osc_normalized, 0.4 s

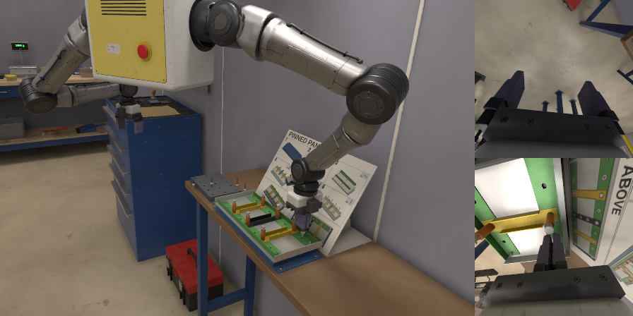R 164 -420 81, 0 0 -100, 87 -50 0, 3. L 265 411 210, 0 0 -100, 0 -100 0, 94. Base. Camera -724 -710 625, 81 48 -35, 52 -85 3

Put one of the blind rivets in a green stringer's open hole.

[0.000, 0.000, -0.059, 0.000, 0.000, 0.000, 1.00, 0.000, 0.000, 0.000, 0.000, 0.000, 0.000, -1.00, 0.000, 0.000, 0.000]
